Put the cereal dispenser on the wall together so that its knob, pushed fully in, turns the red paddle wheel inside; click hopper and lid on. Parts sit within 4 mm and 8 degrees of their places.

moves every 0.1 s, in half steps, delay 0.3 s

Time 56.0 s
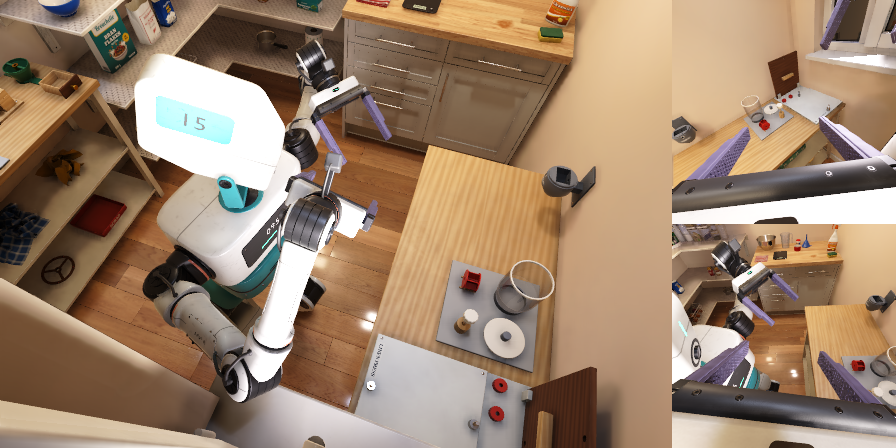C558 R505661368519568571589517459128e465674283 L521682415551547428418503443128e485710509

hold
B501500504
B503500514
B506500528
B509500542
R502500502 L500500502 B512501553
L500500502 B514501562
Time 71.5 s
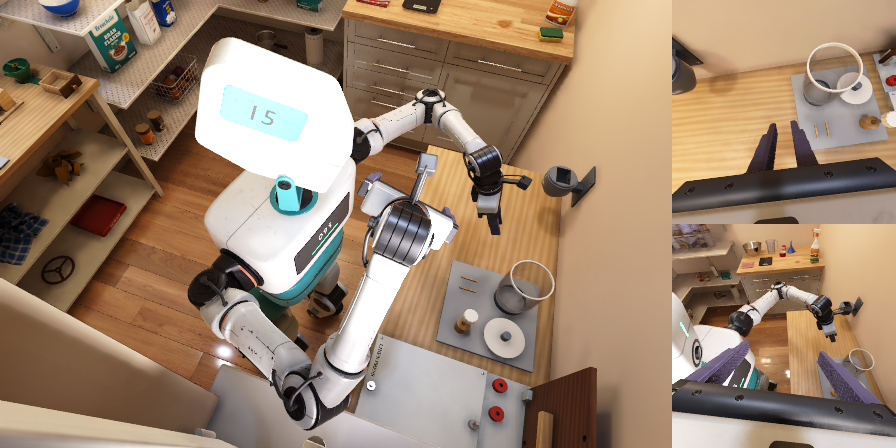C558 R536647356522568570588517456128e493661272 L616736390539591485466499406025e570696470

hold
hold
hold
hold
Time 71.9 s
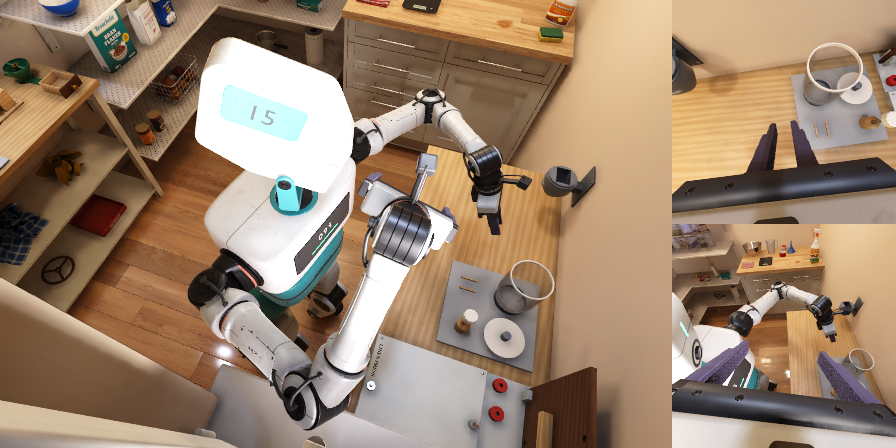C558 R536647356522568570588517456128e493661272 L616736390539591485466499406025e570696470

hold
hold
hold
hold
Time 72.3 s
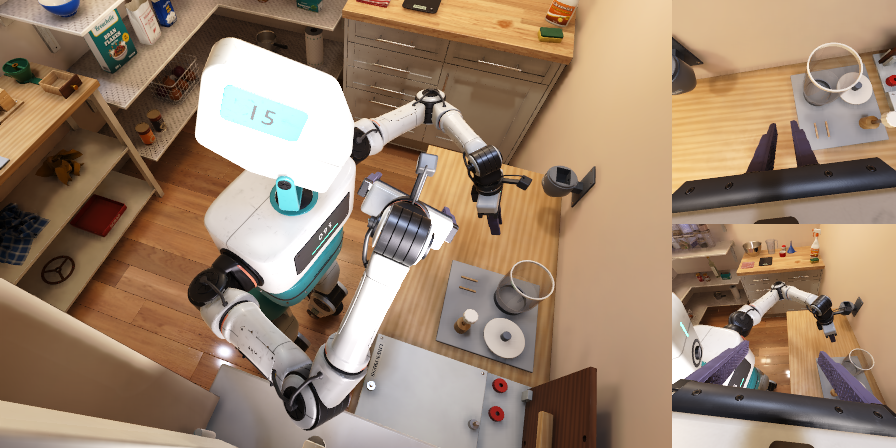C558 R536647356522568570588517456128e493661272 L616736390539591485466499406025e570696470

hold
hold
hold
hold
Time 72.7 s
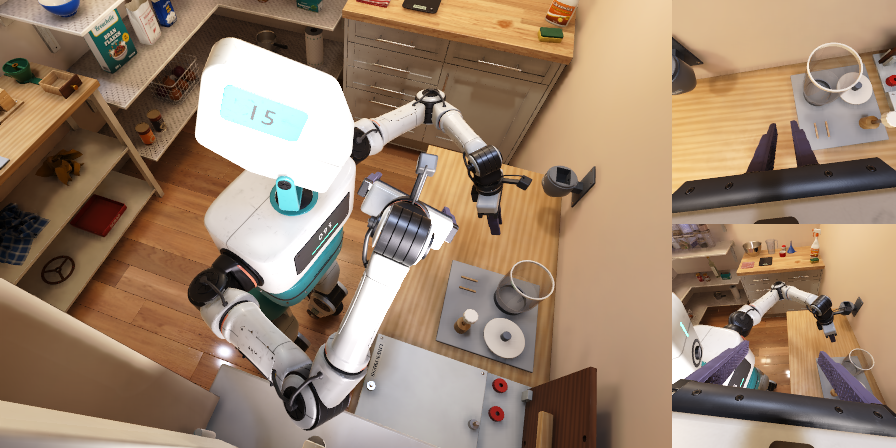C558 R536647356522568570588517456128e493661272 L616736390539591485466499406025e570696470

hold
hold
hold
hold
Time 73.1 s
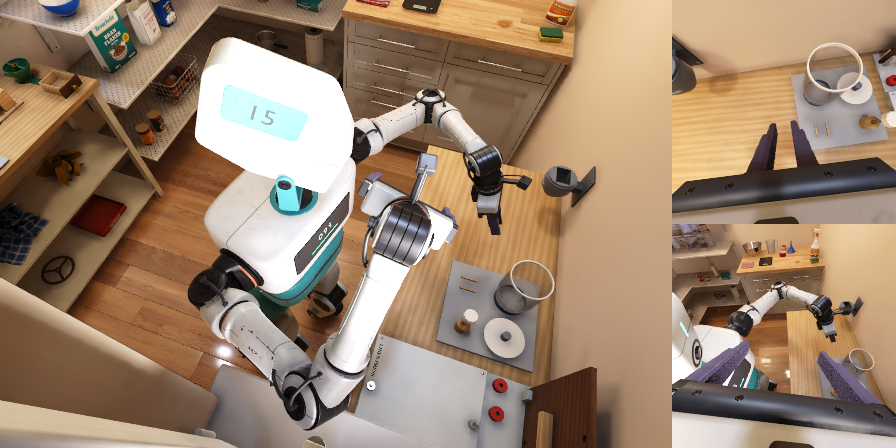C558 R536647356522568570588517456128e493661272 L616736390539591485466499406025e570696470

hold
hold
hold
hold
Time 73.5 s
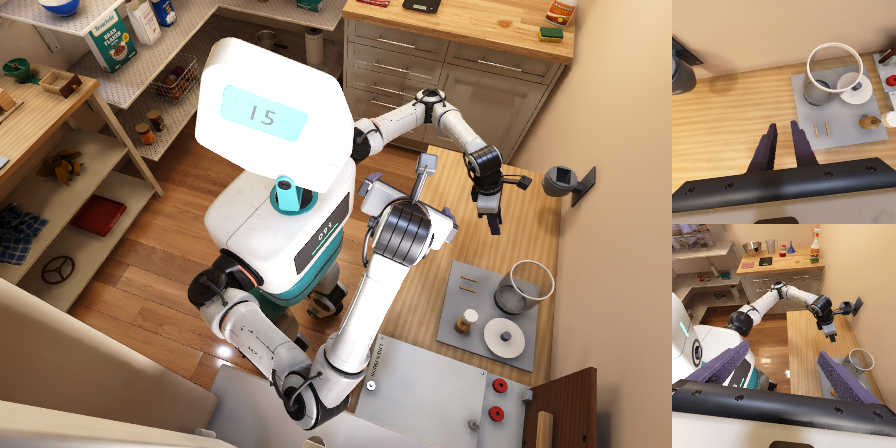C558 R536647356522568570588517456128e493661272 L616736390539591485466499406025e570696470

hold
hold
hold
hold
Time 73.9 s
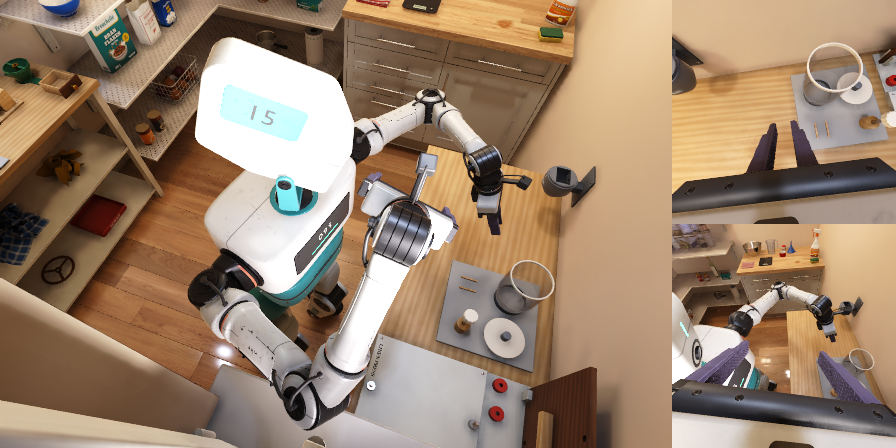C558 R536647356522568570588517456128e493661272 L616736390539591485466499406025e570696470

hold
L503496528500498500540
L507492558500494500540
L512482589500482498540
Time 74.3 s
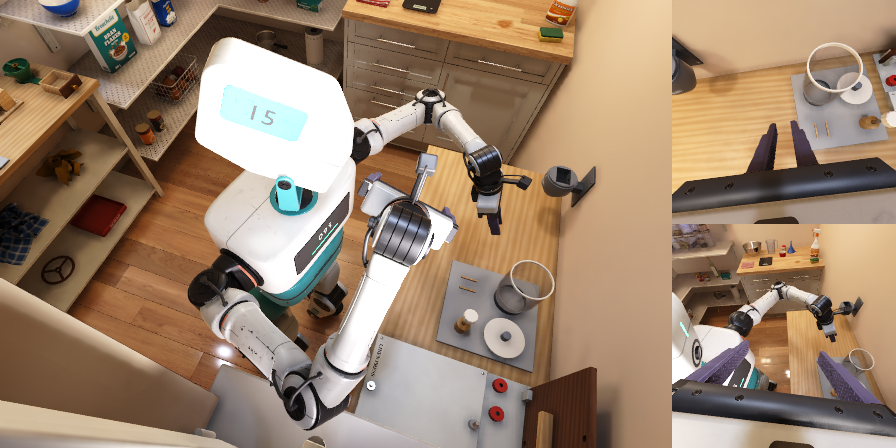C558 R536647356522568570588517456128e493661272 L616736390539591485466499406025e570696470

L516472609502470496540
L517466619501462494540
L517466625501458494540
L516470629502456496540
